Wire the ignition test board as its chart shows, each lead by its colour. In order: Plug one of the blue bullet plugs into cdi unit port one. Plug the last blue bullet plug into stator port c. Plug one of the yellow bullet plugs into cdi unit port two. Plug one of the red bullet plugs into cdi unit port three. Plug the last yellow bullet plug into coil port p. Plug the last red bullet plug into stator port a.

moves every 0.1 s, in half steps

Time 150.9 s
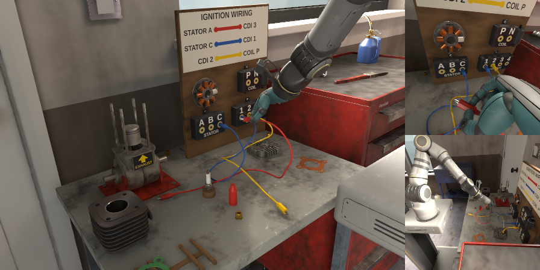C523 R526570437444583491508516598001t515529590i516547592m506538553e572476360

R576516593480568504500t503517490i504483488e558462625
R569514588484562505500e560474619
R565512586485560507500e553486604
R566514591485560507500t502516491i503485489e535500590
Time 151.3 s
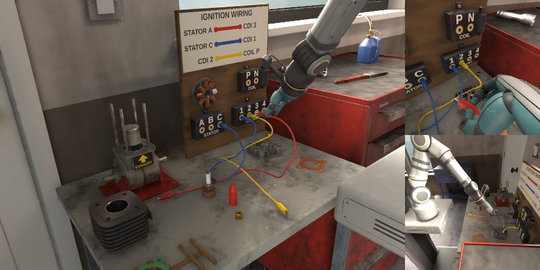C523 R539573453441580505544528585001t516529590i515547592m506538553e581472379

R569522601485564510500t501512494i502488493m500500499e517512587
R571534613483564511500t501508497i502492496e503526593
R560542624484560513500t501509496i501491495
R537548627489550512500t501511495i500489493
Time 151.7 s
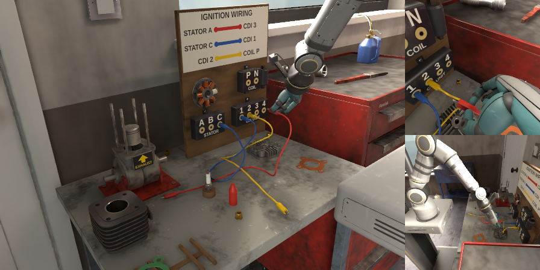C523 R549578471440578518568538563002t515528591i516547592m506538552e583475394

R502554622494534508500t502513493i501487491m500500501
R476554604t502515492i502486490
R464546583500508503500t503516491i501485489
R470534555t503518490i502483488
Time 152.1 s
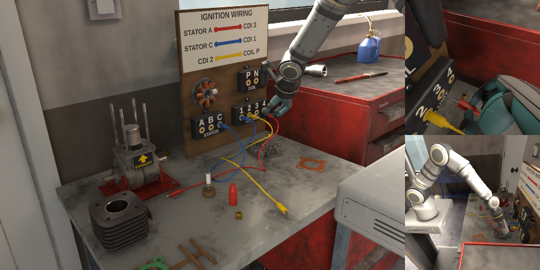C523 R546586487440577523573541554001t515529590i516547592m506538553e579485408

R481518531i503484488
Ri504484489
Rt503514492i503487491
R501500502t502510495i502491494m500500499
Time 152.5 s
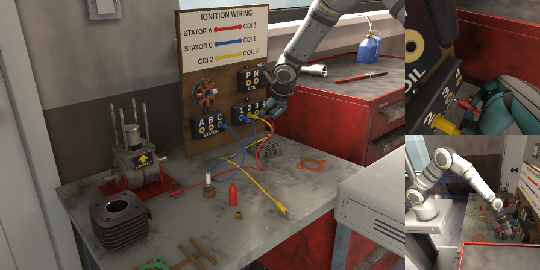C523 R544588490440577523573541554001t515529590i515547592m506538553e578488411

R501500502t502508496i502492495
hold
hold
hold
R497502503
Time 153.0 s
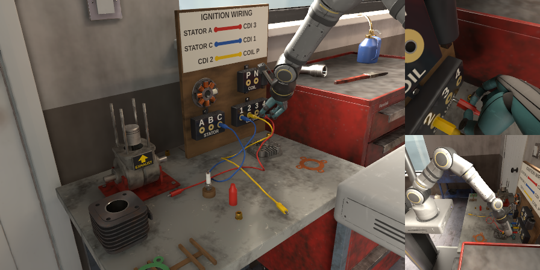C523 R544588490440576523573541554002t515528590i517548592m506538552e578489411

R495506507
R492506509
R493502511502498499500
R493494511
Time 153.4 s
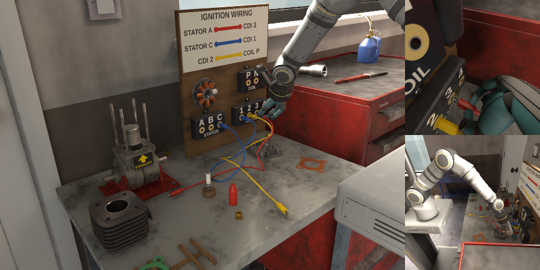C523 R543589491440577523573541554002t515528590i517548592m506538552e577490412

R495486509t502507497i500492496m500500501
R496486508500500500500
Rt502508496i500492495
Rt502510495i501490494
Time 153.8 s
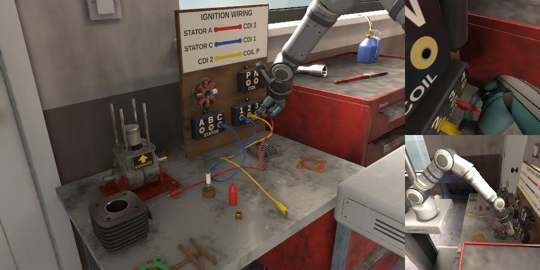C523 R543587492440577523573540555002t515528590i516548592m506538553e578490412

Rt502511495i502489493
Rt502513494i502488493
Rt503515493i503487492
Rt503518489i504483488
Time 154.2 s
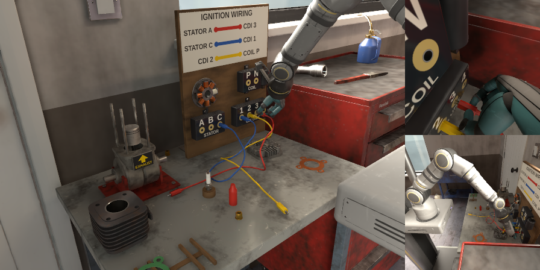C523 R543587492440577523573540555002t515529590i516548592m506538553e578490412

R495498507t504522486i505479484
R492498509t504523485i505479483
R489498512
R486498514
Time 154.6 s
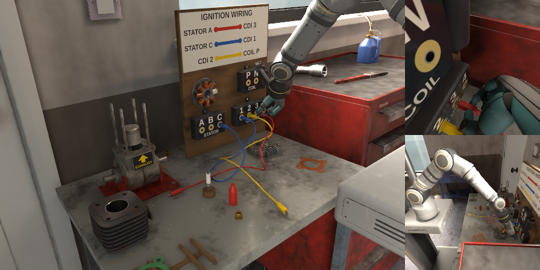C523 R542587493441577523574540555001t515529590i515548592m506538553e578490413

R484498515
R483498517
R480498519i506478482
R478498518
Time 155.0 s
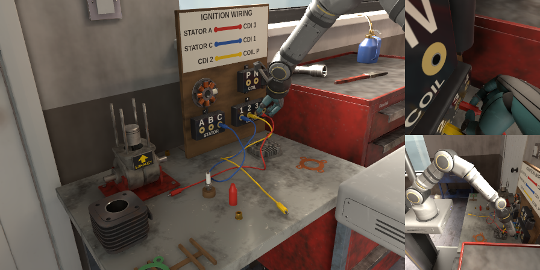C523 R542587493441577523574540554001t513529590i515548592m506538553e578491414

R480498516t505523484
hold
hold
hold
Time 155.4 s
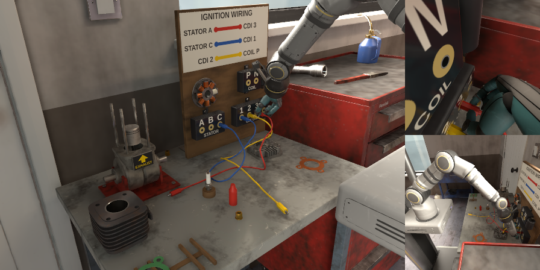C523 R541587494441577523574540554001t512530589i515548592m506538553e577492414

hold
R497498503
R505500496
R506500495
R505500493
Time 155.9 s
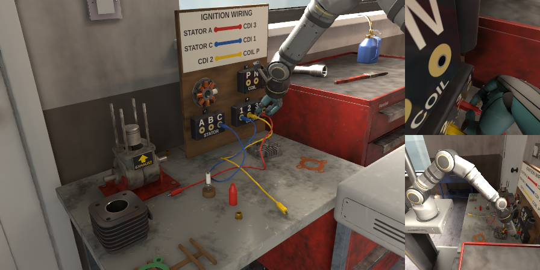C523 R541587494440577524573540555001t513530590i515548592m506538553e577491413

Rt505521486i505479483
Rt504517489i504482487m500500499
R503500497t503515491i504484489
Rt503517489i504482487
R502500499t502509495i502490494
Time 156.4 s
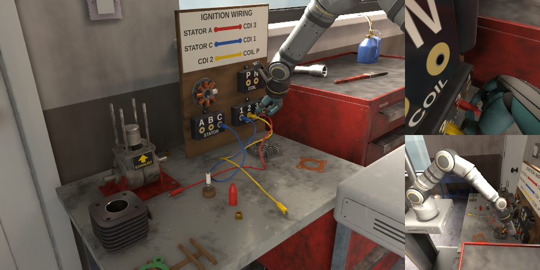C523 R541587494440577523573540555001t513530590i515548592m506538552e577490413

R500500500t500501500i500499500m500500501
Rt500499500i500501500
R500498500t500499500i500502500
Rt500498499i500502499
Rt500497500i500502500
Rt500494500i499506499m500499503
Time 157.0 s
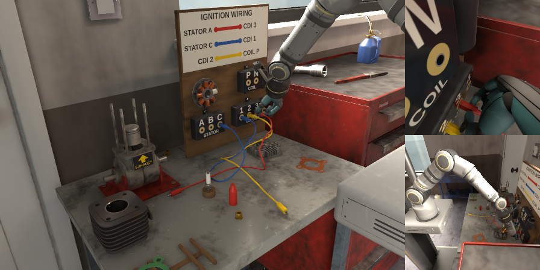C523 R541587494440577523573540555005t513527590i515551592m506538553e578490413

Rt501496500m500498506
Rt501498500i499504499m500498506
Ri500501500m500499506
R504496499m500500504
